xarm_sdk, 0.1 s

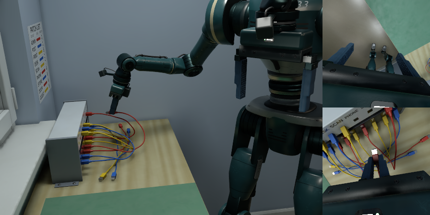R 282 -597 163, 21 -26 -94, -79 -61 0, 14. L 524 180 427, 0 0 -100, 0 -100 0, 110. Base. Camera 1074 430 615, -68 -65 -33, -68 73 -4
right.set_servo_cartesian([281.8, -597.0, 162.7, -179.7, -19.4, -52.7])
right.set_gripper_position(106)
left.set_servo_cartesian([523.6, 180.5, 426.5, 180.0, 0.0, 0.0])
left.set_gripper_position(850)
base.move(0.0, 0.0, 0.0)

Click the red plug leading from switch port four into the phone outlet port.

right.set_servo_cartesian([322.1, -625.1, 154.7, -179.5, -19.9, -43.8])
right.set_gripper_position(0)
left.set_servo_cartesian([523.6, 180.6, 426.4, 180.0, 0.0, 0.0])
base.move(0.0, 0.1, 0.0)
